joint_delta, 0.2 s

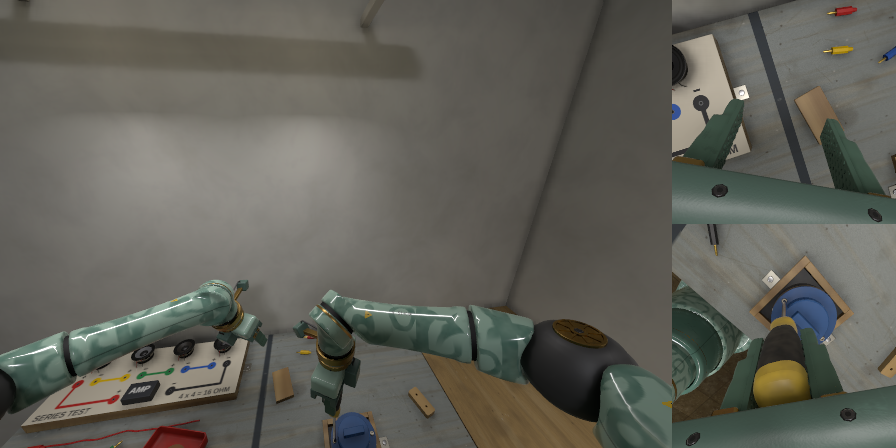R joints 89 -3 -99 78 -122 94 153, 430 81 200, 2 2 -100, 98 -18 1, 29. L joints 61 58 -67 95 81 -76 -130, 551 340 179, 42 -5 -90, -15 -99 -2, 66. Torso joints 409. Base. Camera 135 19 687, 92 18 -35, 20 -98 0

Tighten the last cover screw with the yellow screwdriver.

R511499491499521489382471 L500501500501500500500500 B500500500
